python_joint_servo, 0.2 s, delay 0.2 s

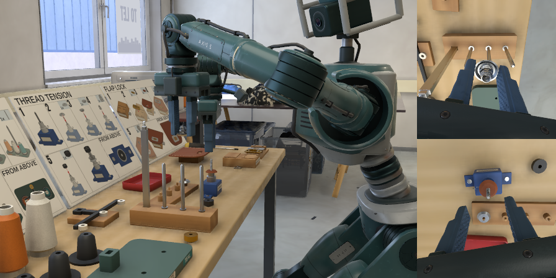R joints 111 -3 -95 84 -68 87 -94, 379 103 129, 0 -1 -100, 0 100 -1, 46. L joints 122 63 -97 103 110 -107 110, 411 318 203, -1 -1 -100, -92 38 1, 29. Torso joints 261. Base. Camera 233 1295 358, 12 -98 -17, -99 -12 -1
right.servo_j([1.945, -0.048, -1.656, 1.474, -1.188, 1.515, -1.646])
right.gripper.move(0.046)
left.servo_j([2.121, 1.092, -1.701, 1.792, 1.915, -1.867, 1.912])
left.gripper.move(0.029)
torso.move(0.261)
base.move(0.000, 0.000, 0.000)

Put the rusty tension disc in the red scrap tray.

right.servo_j([1.937, -0.056, -1.661, 1.467, -1.198, 1.504, -1.647])
left.servo_j([2.124, 1.099, -1.699, 1.779, 1.907, -1.880, 1.893])
left.gripper.move(0.000)
